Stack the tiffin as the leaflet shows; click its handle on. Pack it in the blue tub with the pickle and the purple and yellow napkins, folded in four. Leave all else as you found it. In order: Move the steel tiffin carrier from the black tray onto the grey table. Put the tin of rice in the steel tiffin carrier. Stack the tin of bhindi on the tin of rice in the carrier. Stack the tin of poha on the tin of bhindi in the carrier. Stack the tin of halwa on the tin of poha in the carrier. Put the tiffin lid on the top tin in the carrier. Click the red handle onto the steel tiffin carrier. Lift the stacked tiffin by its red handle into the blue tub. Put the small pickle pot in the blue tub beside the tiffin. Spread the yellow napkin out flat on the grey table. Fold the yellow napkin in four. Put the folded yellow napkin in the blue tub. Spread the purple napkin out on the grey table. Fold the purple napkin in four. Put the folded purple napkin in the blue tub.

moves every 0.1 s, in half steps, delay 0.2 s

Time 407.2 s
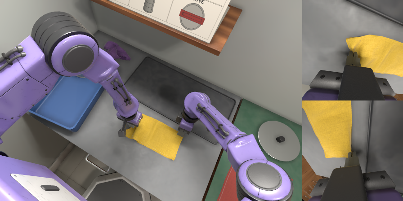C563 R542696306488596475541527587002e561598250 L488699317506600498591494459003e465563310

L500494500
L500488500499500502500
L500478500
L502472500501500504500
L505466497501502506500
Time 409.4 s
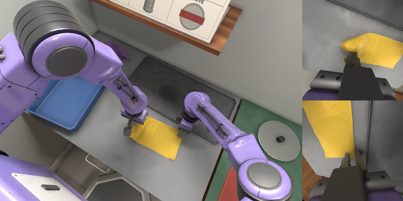C563 R542696306488596475541527587020e561597250 L492685316500600500591500459002e467551300

R515466503 L526464488e485476499
R519458502 L528468487500500498500e489480496
R523458492505502503500 L532470486e489484498
R524466480510502506525 L531472484e490486500
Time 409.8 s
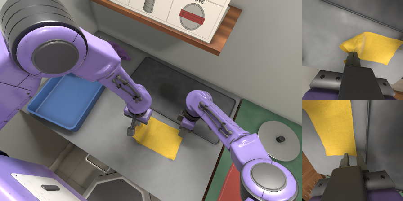C563 R543693307488596475541527587025e562595250 L495680314500600500591500459002e465547299

R526478463515502511500 L533472484e492490502
R527486450520502514500 L535474481e493492504
R527492442522502515500 L537480481e497500505
R527492440522502515500 L537486481e499504506
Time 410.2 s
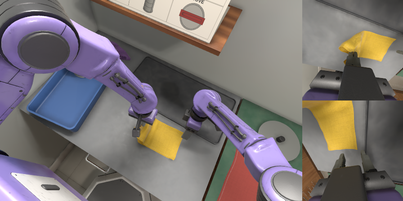C563 R547686304486597480541524588050e568590244 L501674311500600500591499459002e464545298

R527492440524502515500 L539490481e503510505
R527492442525502517500 L539494482e504514507
R525492443525502517500 L540496480e506518509
R525490441523502517500 L540498480e507520511
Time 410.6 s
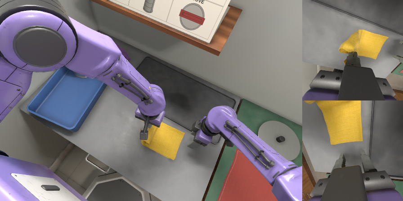C563 R552685295477597493540516590050e579588229 L507671308500600500591500459002e463545299

R527490440522502515500 L540504480e509524510
R527492442522502515500 L539510481e511530512
R523492449522502513500 L537516483e511534512
R519494458517502512500 L537518481e513538513
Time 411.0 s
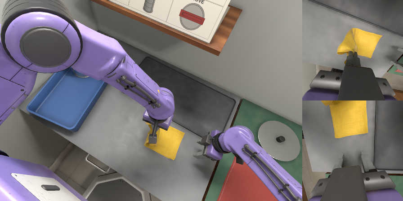C563 R556684286469595505540508591050e586588211 L513671306500600500591500459002e464548301

R512496472 L537520483e513540513
L537520483e513542513
L534524486e513544511
R500500500500500500500 L532528486e511550514
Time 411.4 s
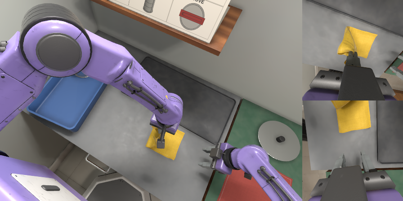C563 R560682278462591517541500591050e587589197 L520674302500600499591500459002e466554303

L529530485e511550512
L527532485e509552512
L527532485e509552510
L526534488e508554508
